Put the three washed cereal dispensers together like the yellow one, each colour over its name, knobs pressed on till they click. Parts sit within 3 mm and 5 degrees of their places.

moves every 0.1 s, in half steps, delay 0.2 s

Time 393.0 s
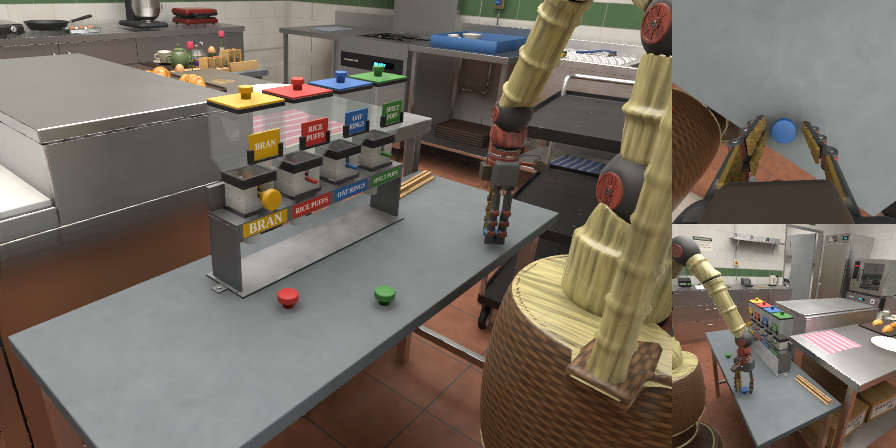C526 R596635527500600500505500600058e605480470

hold
R500498497
hold
hold
hold
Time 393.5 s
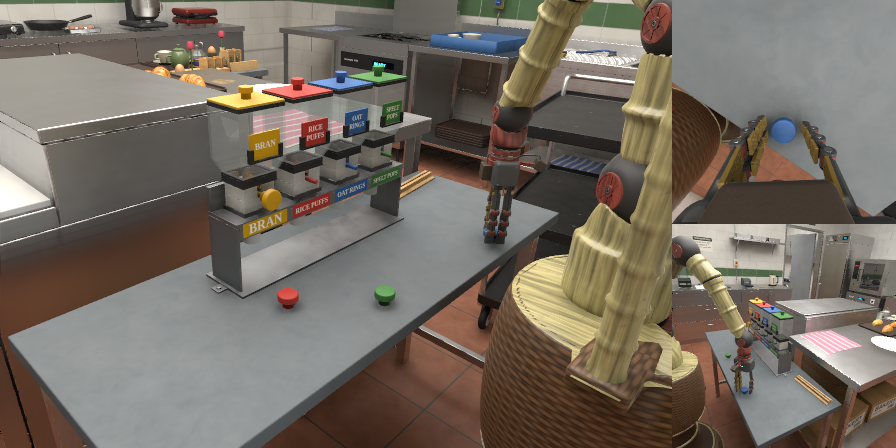C526 R596635527500600500505500600048e605480470

hold
hold
hold
R500496497500500500492
hold
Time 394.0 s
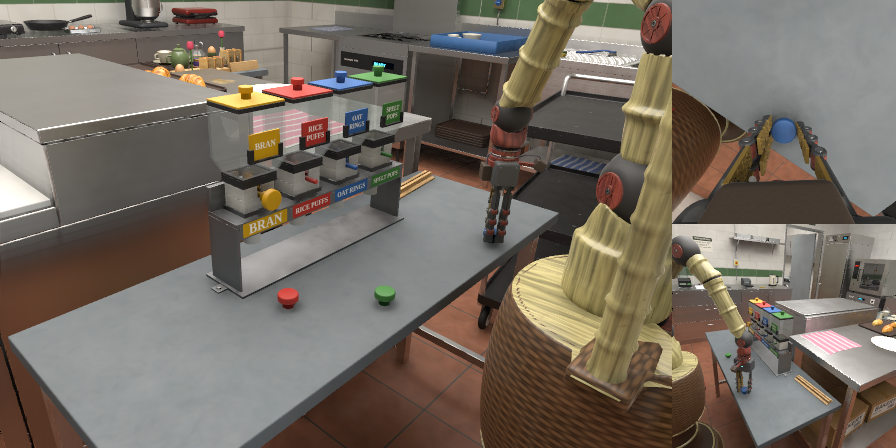C526 R596635527500600500505500600037e605480470

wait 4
R499490499503500500500
R499484499
R493476498507502502500
R484472498510504502500
R475472500517508503500
R467474501523510506500
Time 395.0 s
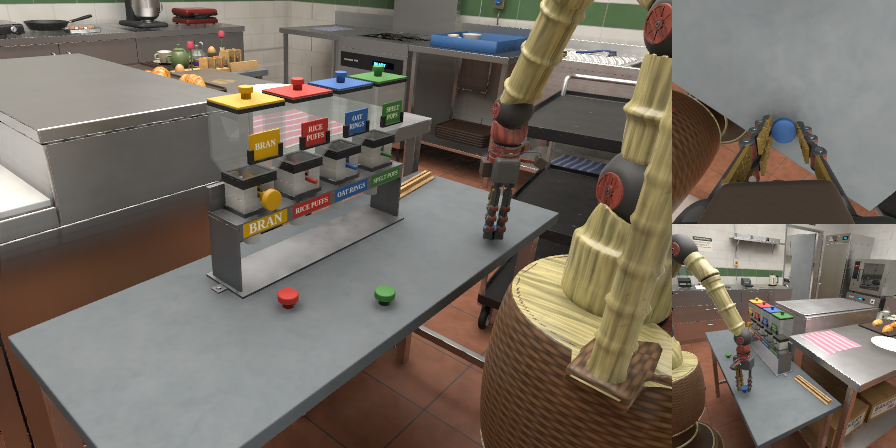C526 R594632527500600504507496600037e605477465

R462478501525512509500
R460480502527512510500
R460482502527512513500
R459484501527512516500
R459482501525510517500
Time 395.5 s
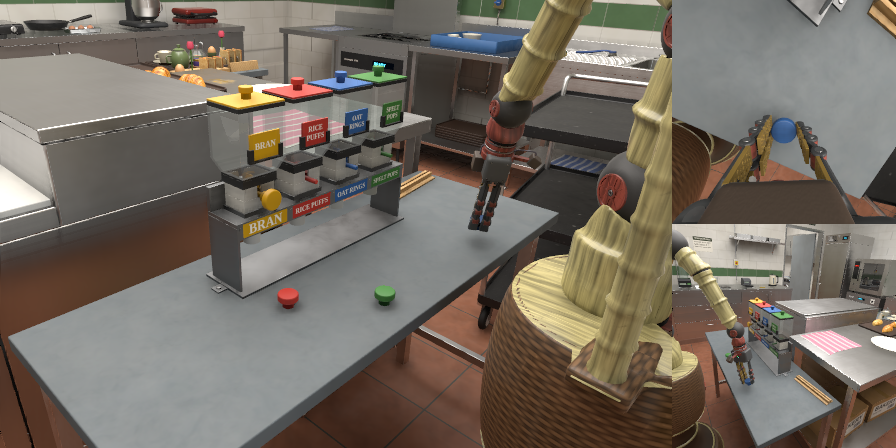C526 R585627528494597526517476595037e604474454

R459482501525510517500
R460482502525510517500
R459482501525510517500
R456482501524510522500
R456480501522508523500
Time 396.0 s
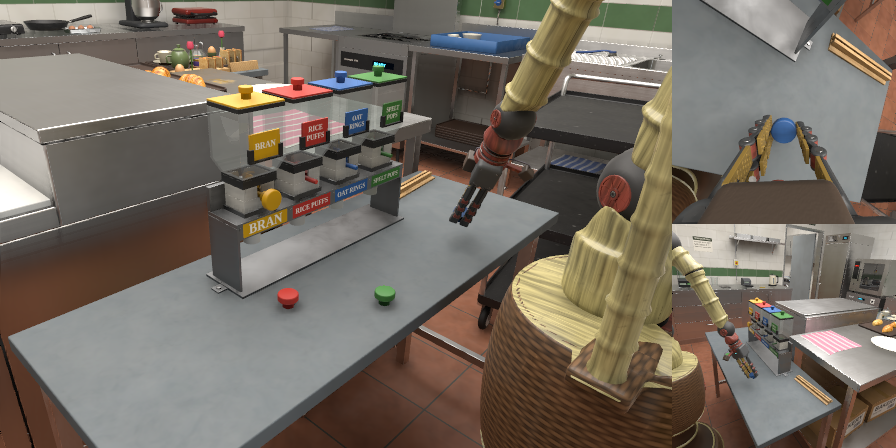C526 R575623529484587547531459586037e604474446

R456480501522508526500
R459482501521508524500
R460482502521506527500
R458482502518504530500
R458480499515500536500
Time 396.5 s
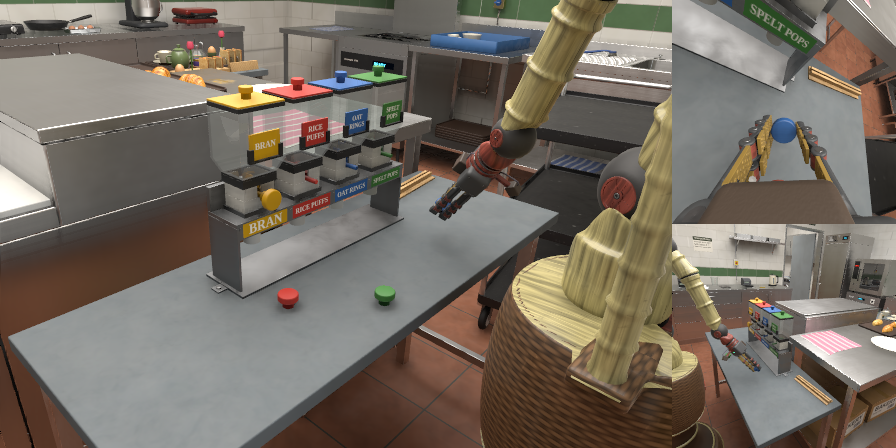C526 R564619529472571564546452574037e604477441

R456476495512498538500
R454472487509498541500
R449466482508496543500
R447462474508494543500
R447458468506494541500
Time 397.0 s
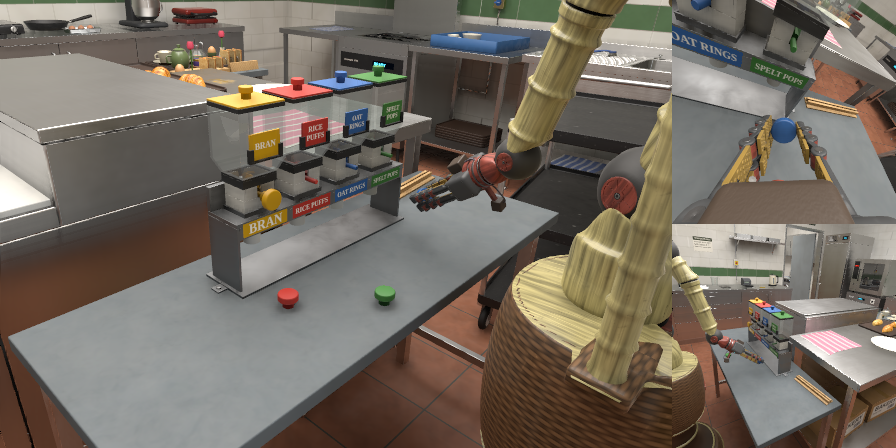C526 R552613527451552571561462570037e603481442

R447456462505494540500
R450454460505494540500
R451454458505492540500
R450456460505492540500
R443456464505494537500
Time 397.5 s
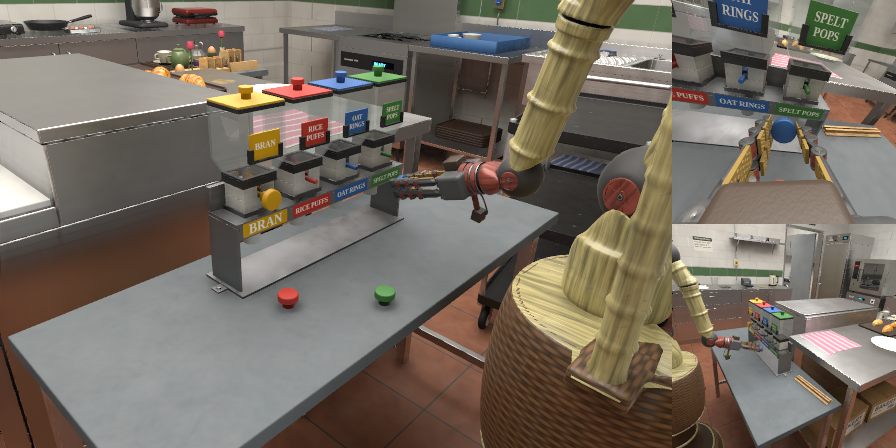C526 R538602518434528570568481571037e601485441

R437456469506496535500
R437458475507496530500
R445466481505496526500
R461474488504498518500
R478482491504498513500
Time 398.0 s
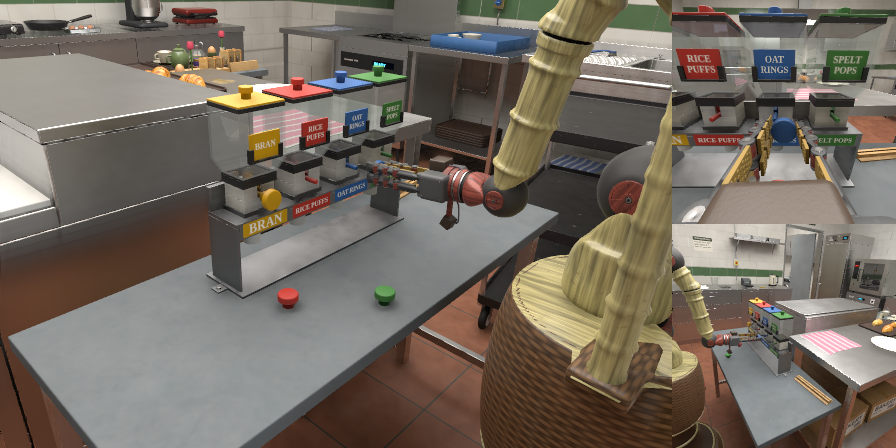C526 R523593511427505568568497573037e595490441

R490488496
hold
hold
hold
hold
hold
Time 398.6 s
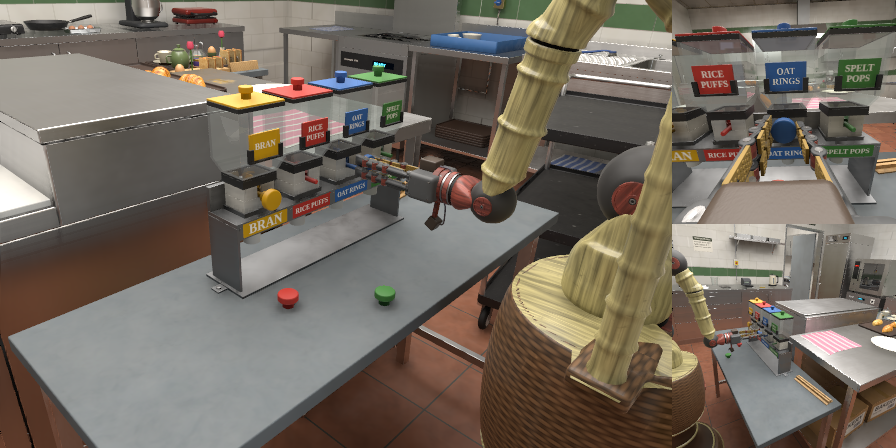C526 R520591510426500567567500574037e593491441

R504496501
hold
hold
R503498500
hold
Re458490537
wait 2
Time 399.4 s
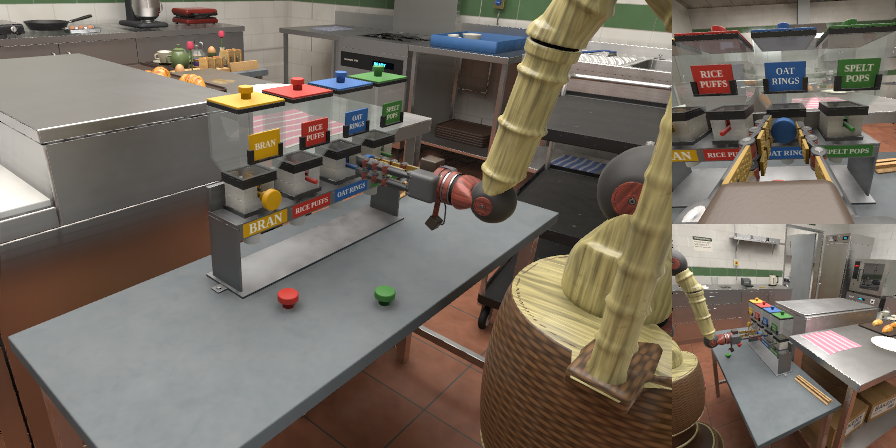C526 R520591510426500567567500574037e592491442

hold
hold
R503496500
hold
hold
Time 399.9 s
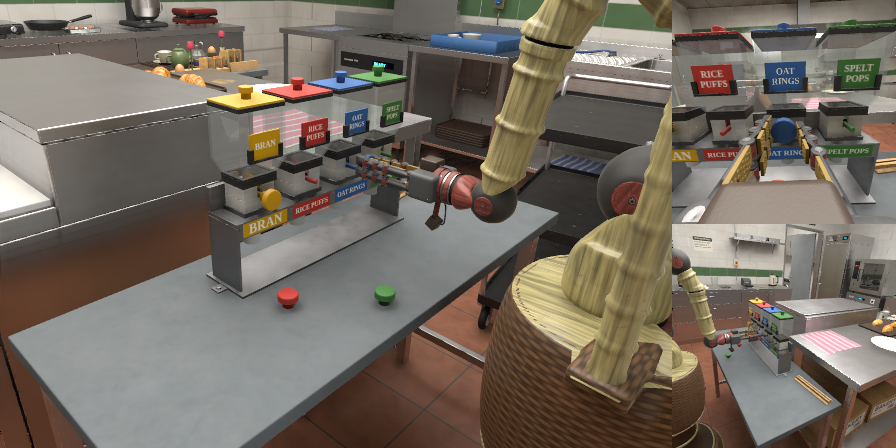C526 R520591510426500567567500574037e591490444

hold
R501500501
R501504504
R501512507501502501500
R500516508
R496518510
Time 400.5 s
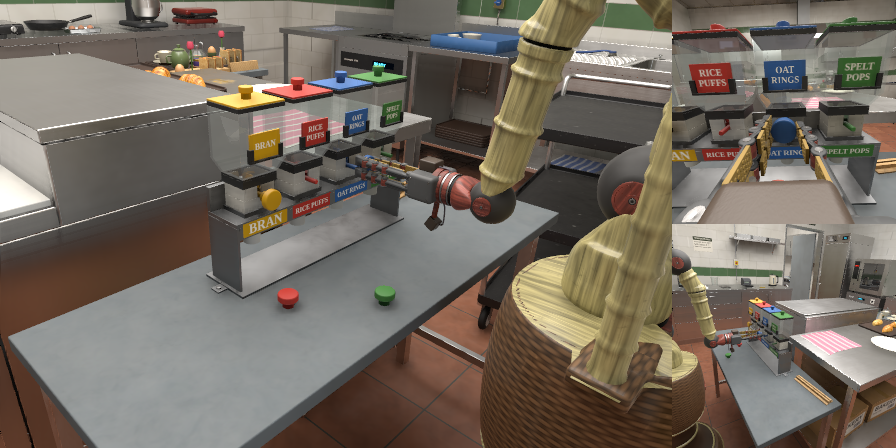C526 R520592511426500568568500574037e590492445

R493512513501500499500
R493506513
R493500513
R491498511
R491498511
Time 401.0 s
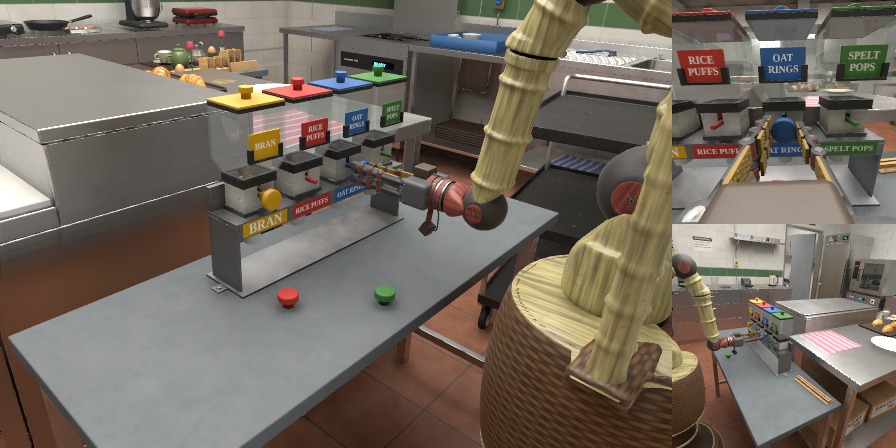C526 R517595514427499568568498573037e587495448

R494498508
R497496506
hold
R500496503
hold
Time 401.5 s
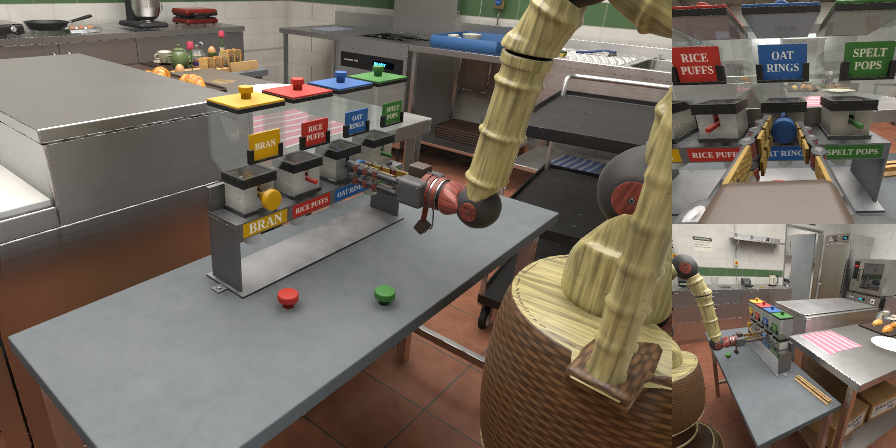C526 R516595515427500568568499573037e586495449

hold
R499496504
R497496506
R494496508
R490496513
R486496517
R483496520
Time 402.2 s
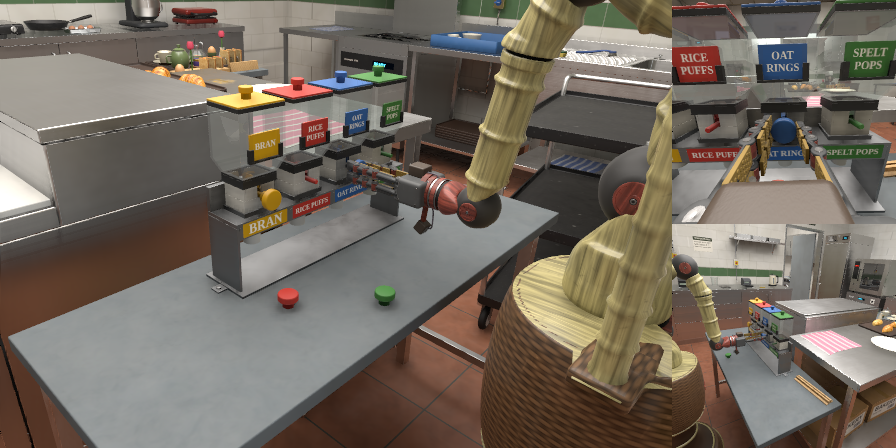C526 R516596515427500568568499573037e585496450

R481496521
R480496522
hold
hold
hold
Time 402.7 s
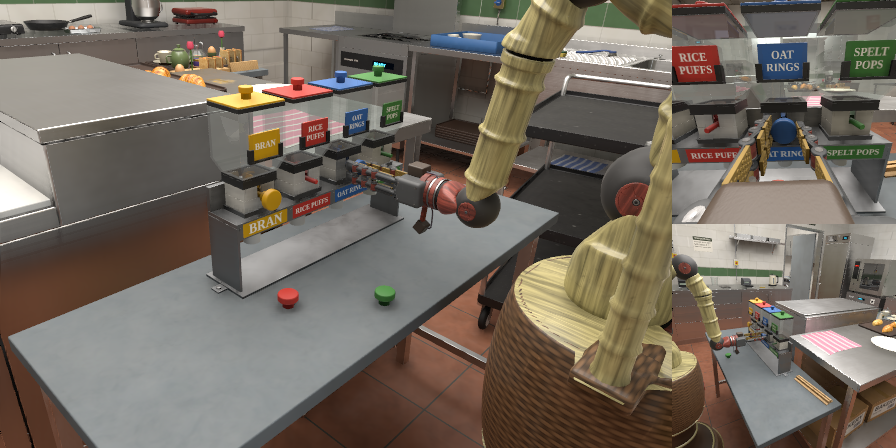C526 R515596516427500568568499573038e585496450

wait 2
R486494517
R488494514
R493494510
R497494506
R501494501
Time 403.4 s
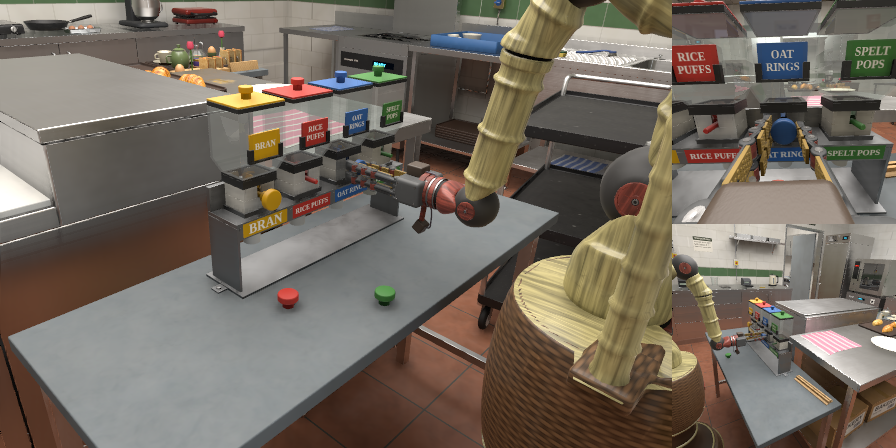C526 R515596516427500568568499573037e585496450

R506494497
R509494494
R510494493
hold
hold
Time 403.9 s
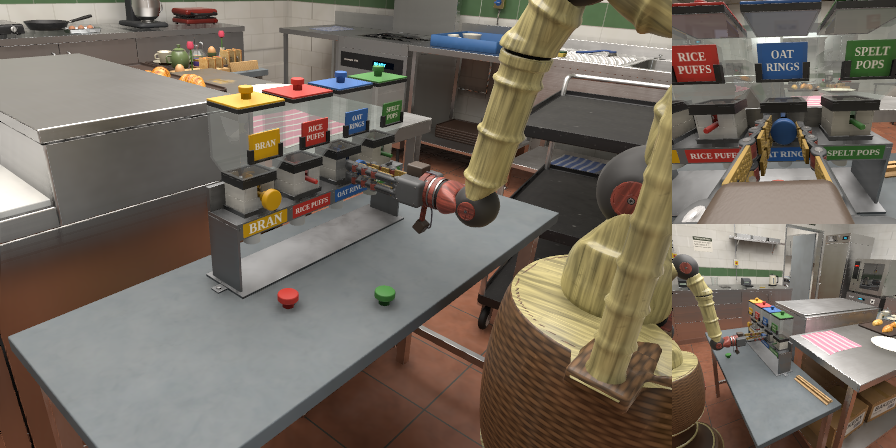C526 R515596516427500568568499573037e586495449

hold
R503496500
R501496501
R500496503
R499498504500502500515
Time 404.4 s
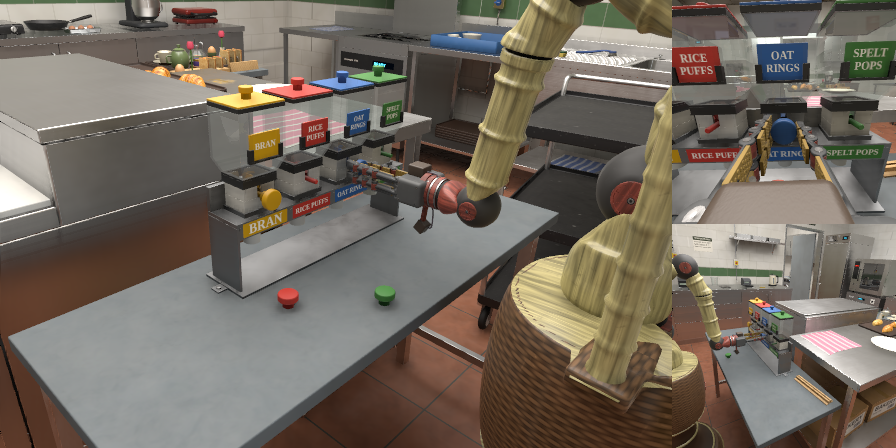C526 R515595516427500568568499573037e586495449

hold
hold
hold
hold
hold
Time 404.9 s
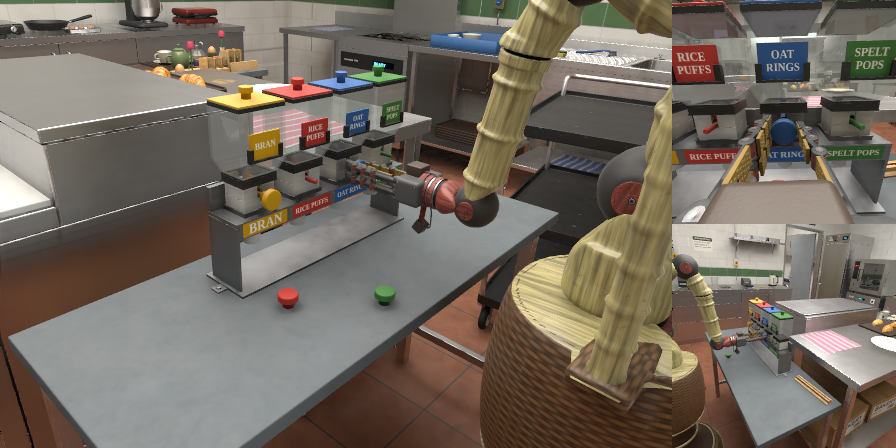C526 R515595516427500568568498573045e586495449

hold
hold
R507496496
R513496490
R523496481497500500500
R533498471496500499500
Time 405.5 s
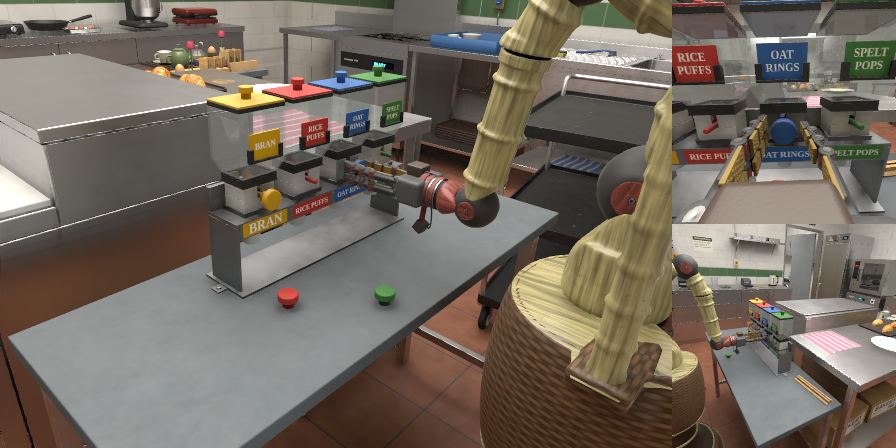C526 R516595515427500569569498573052e586495449

R545500457492500491500
R550504449488500484506
R546514439481500480500
R538532433476500476500
R521548430472498474500
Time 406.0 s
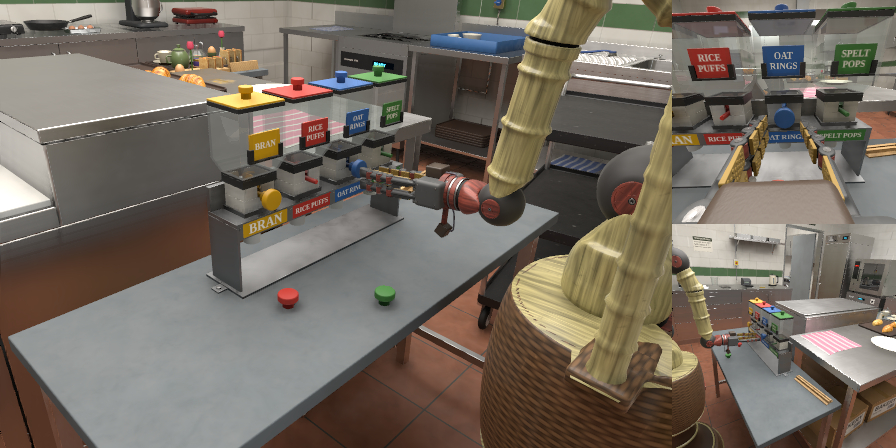C526 R526597504428513568569499573052e594487440

R508560428471496475500
R498562432469494477500
R498556438466494477500
R497542448466494477500
R499530453466492477500
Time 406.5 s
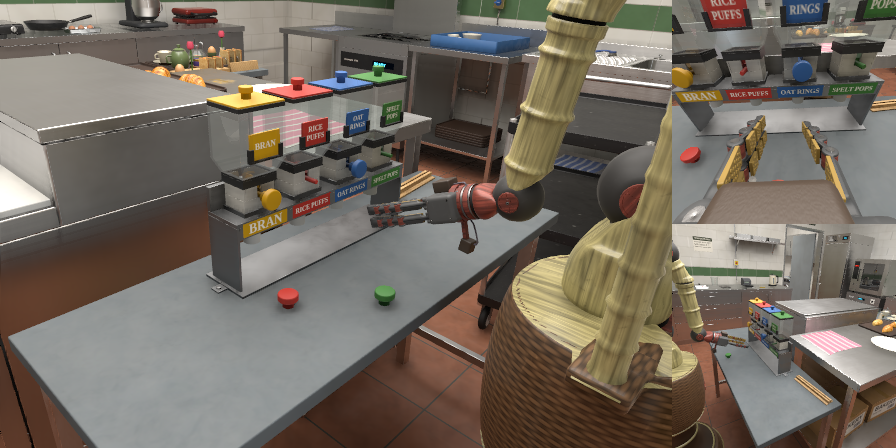C526 R528611487432544559566503575058e595480434

R498520460466492477500
R498516466468494475500
R498512469469496474500
R498512469472498471500
R499510470475498471500
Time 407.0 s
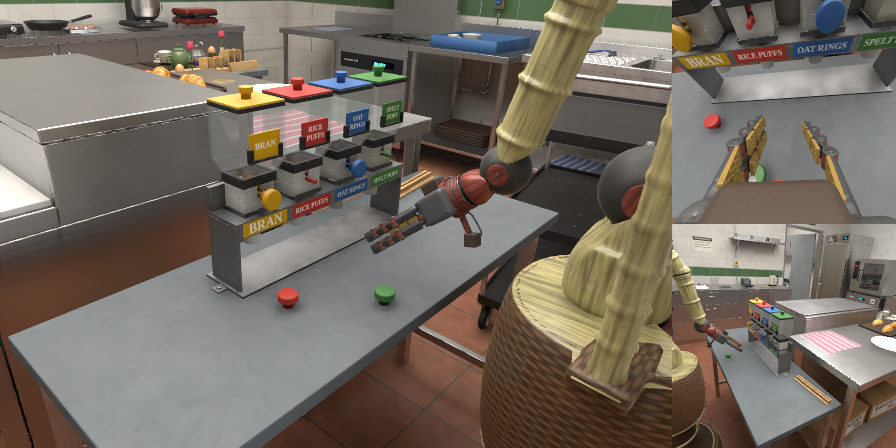C526 R527618477442571539564510576058e599472430

R499512470475498471500
R500510472476498473500
R500510472479500473500
R499506476483500477500
R497504480489500483500
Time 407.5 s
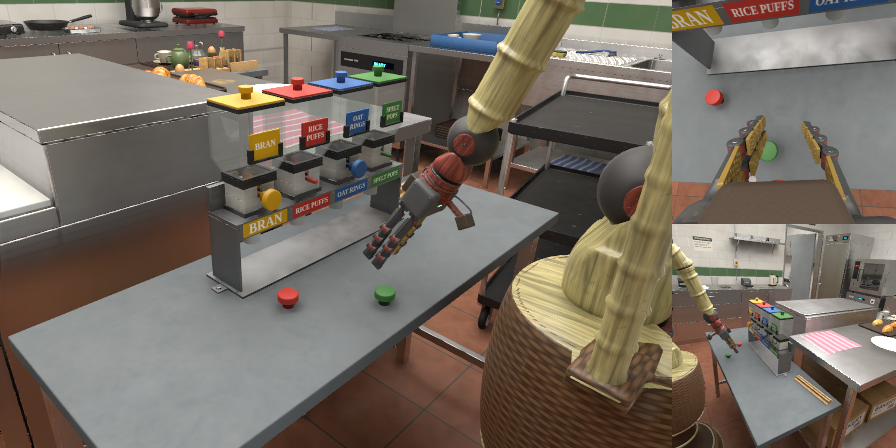C526 R526621470462590522566510575058e596467431

R497502483490500487500
R497504480492500489500
R500504483492500489500
R503504486493500484500
R503506483489500477500
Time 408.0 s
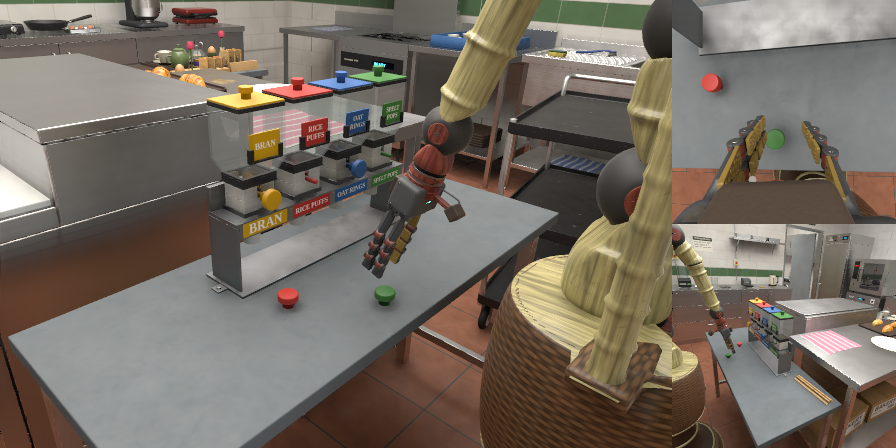C526 R526623466473596513567509574058e585464436

R500508475486500471500
R499510473485500470500
R499508476488500476500
R502504484490500484500
R503500489494500491500
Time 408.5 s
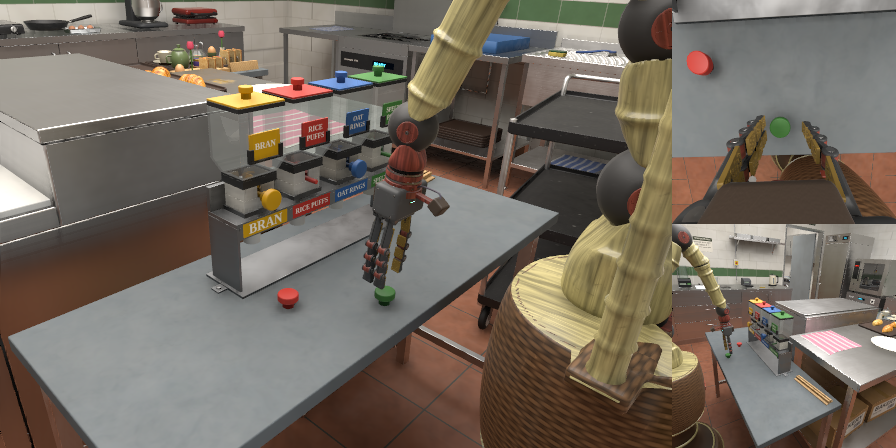C526 R525626460496600503568501573058e575466438

hold
R501498499499500499500
hold
hold
R503496500
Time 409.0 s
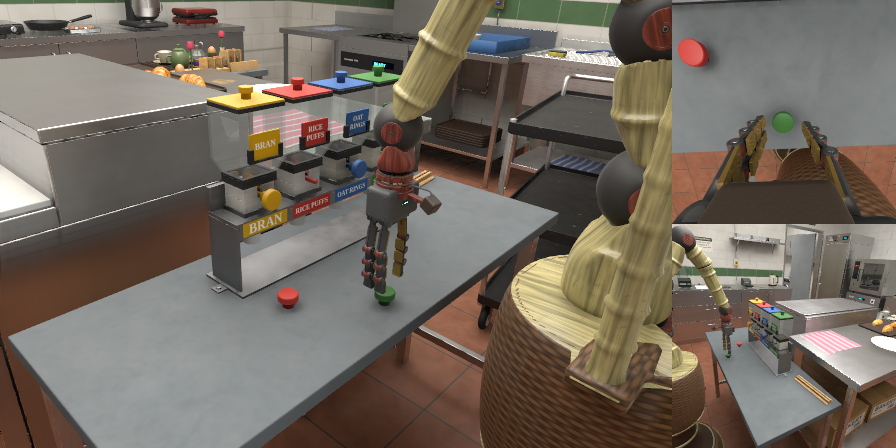C526 R525627459500600500568500573058e573467439

hold
hold
hold
R503502500
R501508499
R501518499
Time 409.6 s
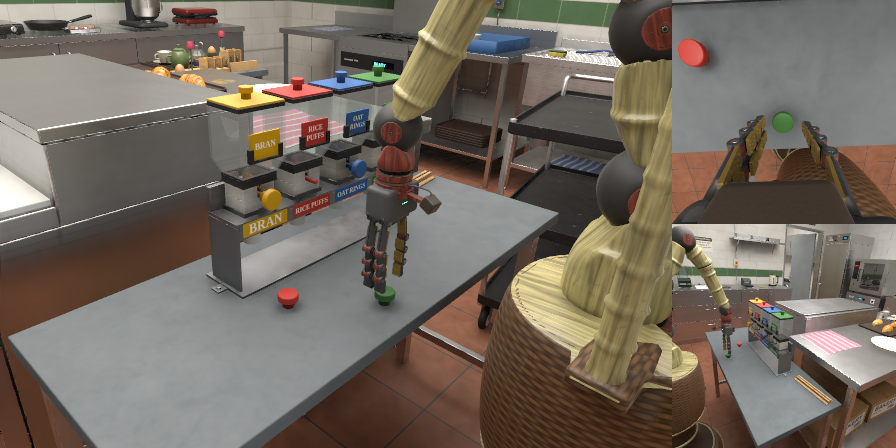C526 R525626459500600500568500573058e573467439

R501524499
R503530500
R503528500
R503520500
R501512499
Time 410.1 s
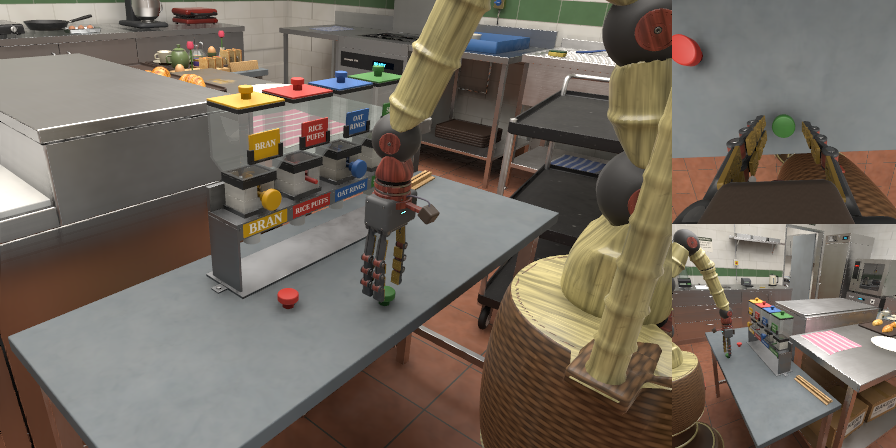C526 R525633459500600500568500573058e567470441

hold
hold
hold
R503496500500500500473
hold
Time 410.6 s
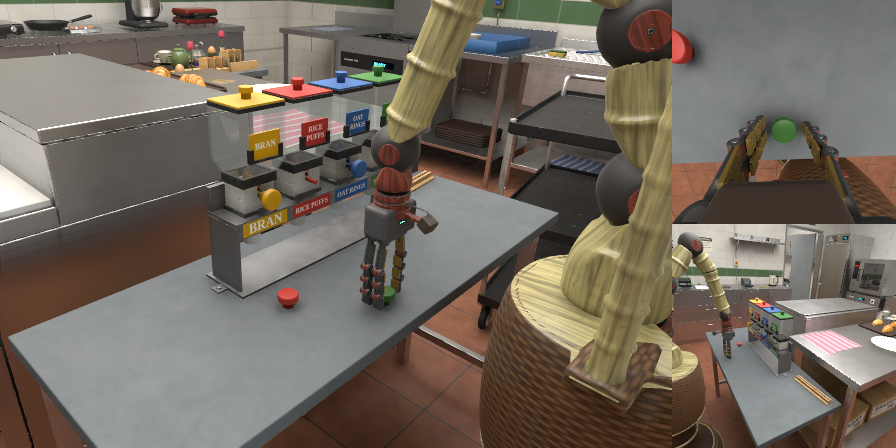C526 R525635459500600500568500573058e565471442

hold
R501498501
hold
hold
hold
hold
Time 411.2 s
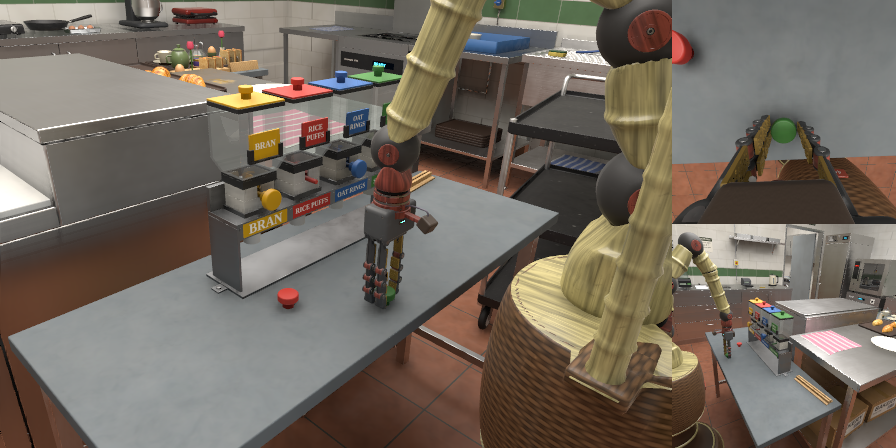C526 R525635459500600500568500573038e565471442

hold
R503496500500500500492
hold
hold
hold
hold
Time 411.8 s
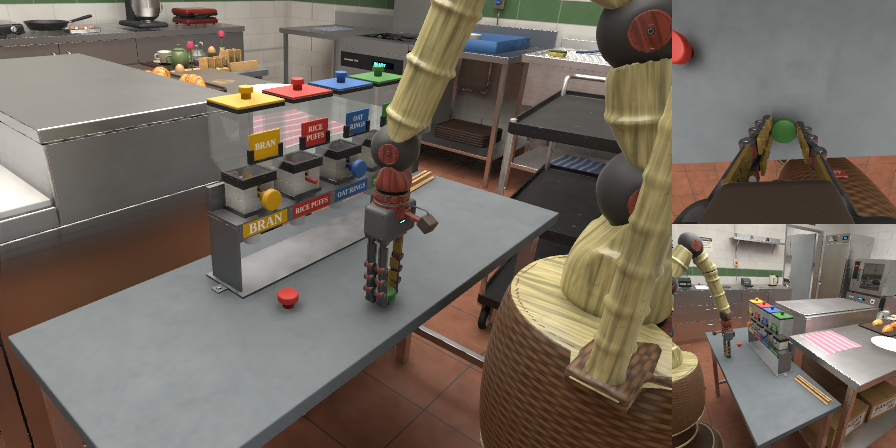C526 R525635459500600500568500573037e565471442

hold
R501492499
R500484500500500503500
R496478504503500509500
R491476511505500511500
R483478517510500519500
R476482521512500524500
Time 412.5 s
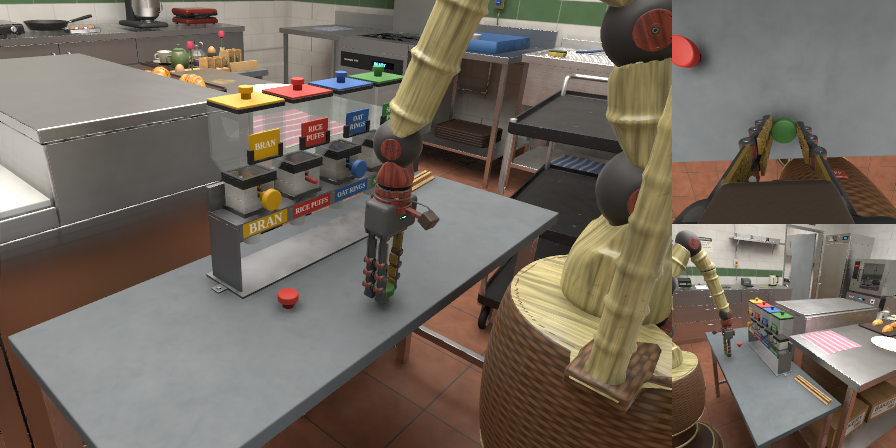C526 R524632460496600502568501573037e569469441

R471488525514500529500
R470490526514500529500e517504497
R474492522511500526500
R481492515508500520500
R487492513508500517500
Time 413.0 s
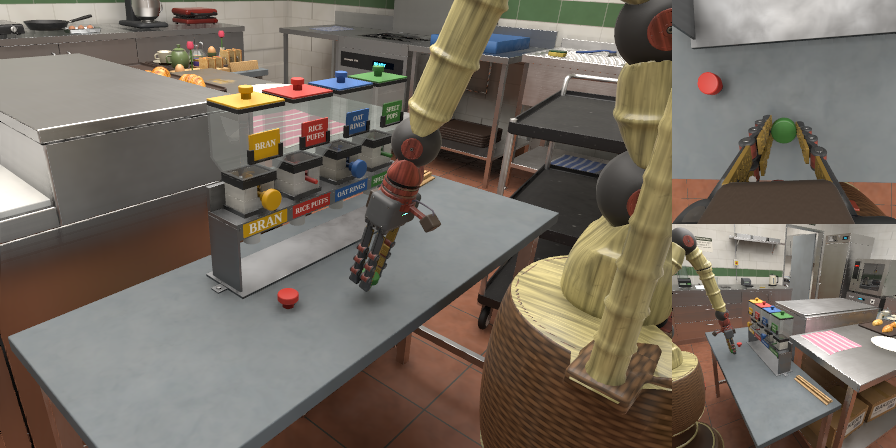C526 R517630465474596512567509574037e574469439

R488494514508500514500
R486494514510502516500
R483494517511502517500
R483496517511500517500
R483494517510500519500
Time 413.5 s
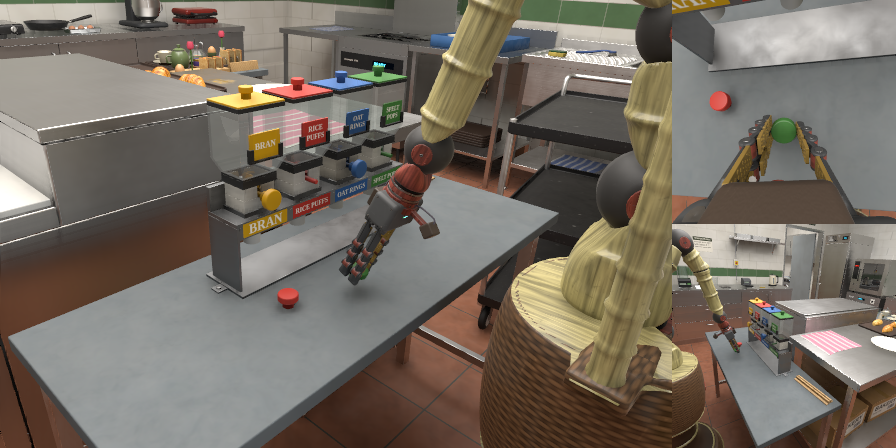C526 R512629469461590519566513574037e576471439

R481494515510500519500
R483494517511500520500
R483494511508498520500
R486494503505498517500
R490492507505500514500
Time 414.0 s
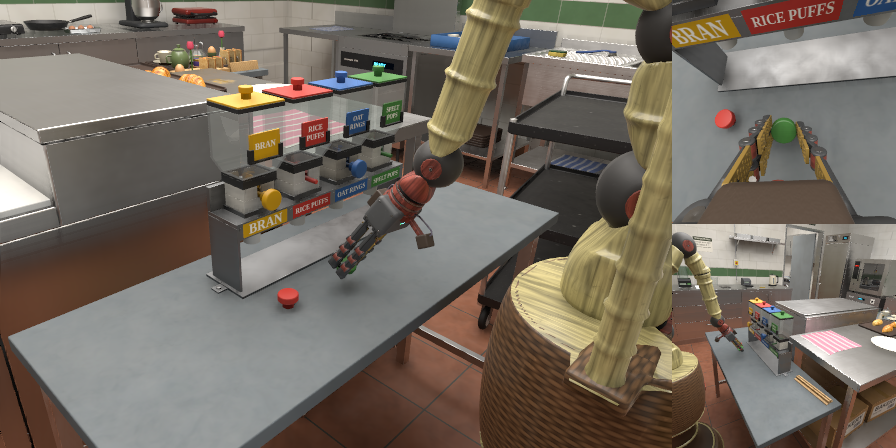C526 R507628473447581526563517576037e574474441

R498492518508502509500
R500492523508502509500
R498492518508502509500
R504484524514502514500
R516470540522504517500
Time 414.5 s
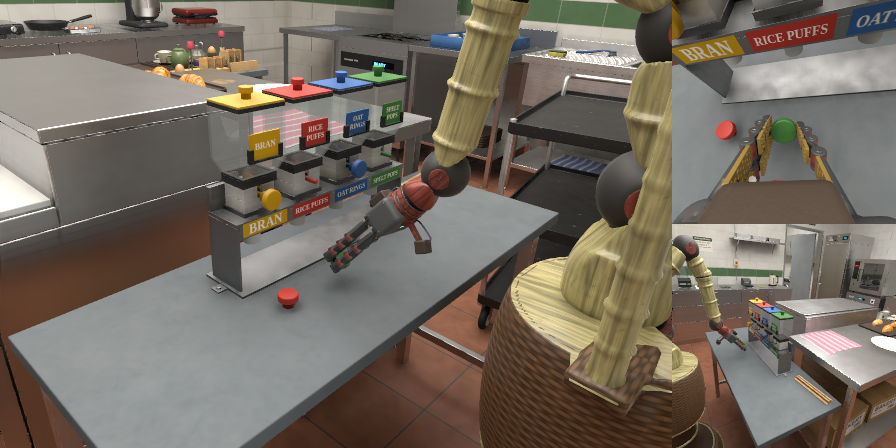C526 R505627476440574531562518576037e572476442

R537456559529508519500
R551448570535510519500
R562444576538512516500
R565442579538512516500
R567442577537512515500
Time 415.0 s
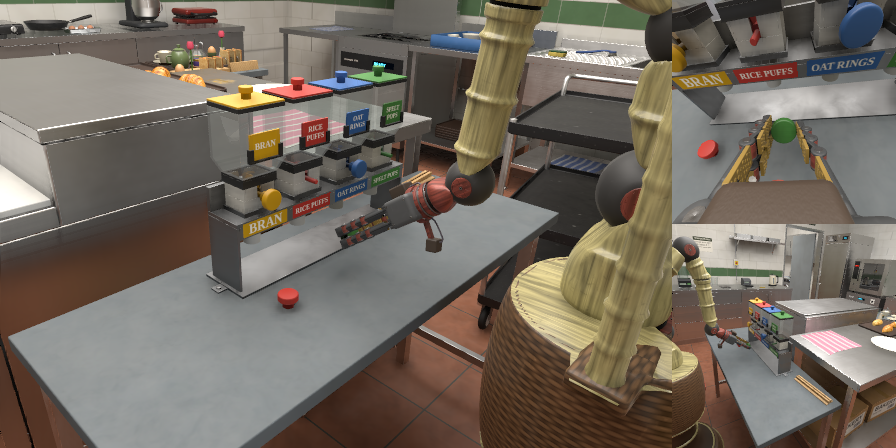C526 R514617491433554551564509576037e577478445

R568444579535510516500
R567444580531508517500
R564444583528506520500
R557444587525504523500
R551446590524502524500
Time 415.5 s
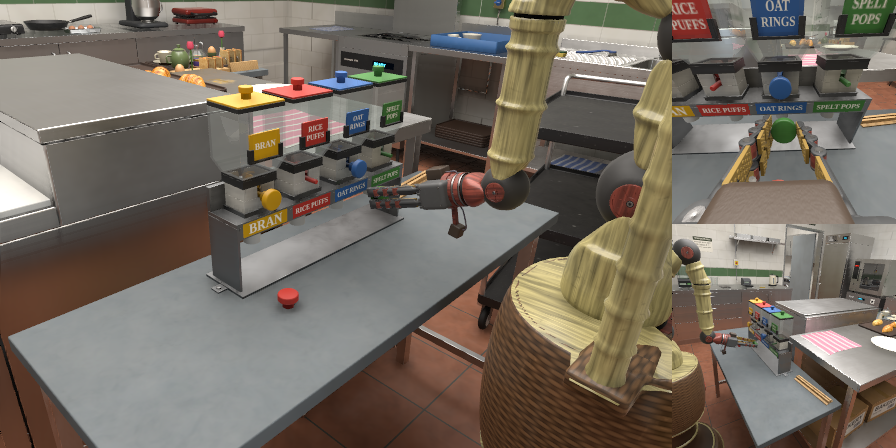C526 R530603510431528567569498572037e586481455

R544448588521498524500
R538454580517496523500
R532464561510498519500
R522476540507500513500
R512484519
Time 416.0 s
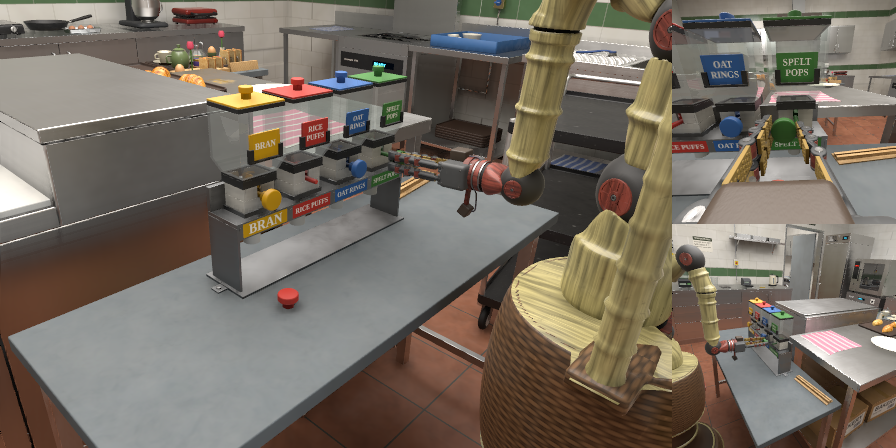C526 R541592531427503568568500573037e597487469

R504492507
Re527524413
Re526526411
Re526526411
Re526526411
Re526526411
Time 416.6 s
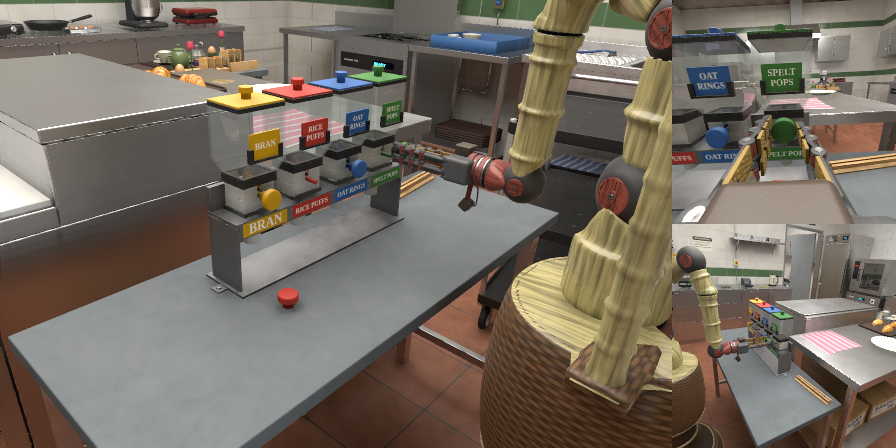C526 R542590534427500568568500573037e598488470

Re526526411
R501496499501500501500
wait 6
R500496497
hold
hold
